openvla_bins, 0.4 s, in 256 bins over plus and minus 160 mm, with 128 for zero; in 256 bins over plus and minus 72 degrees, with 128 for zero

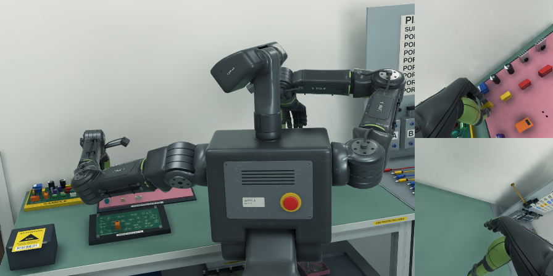R 259 -15 1670, 7 95 30, 40 -30 87, 96, tips 15 -12 123, 21 106 124, 4 106 125, -13 107 122, -28 104 102. L -368 159 1884, 7 95 30, 17 28 -94, 0, tips 15 -36 124, 16 -57 126, 6 -44 70, -10 -40 62, -21 -39 56. Base. Camera 1559, -7 -95 -30

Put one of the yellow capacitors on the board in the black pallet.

128 128 128 128 128 128 255 128 128 128 128 128 128 128 128 128 128 128 128 128 128 128 133 111 90 126 106 121 0 128 128 128 128 128 128 128 128 128 128 127 127 128 127 127 128 128 128
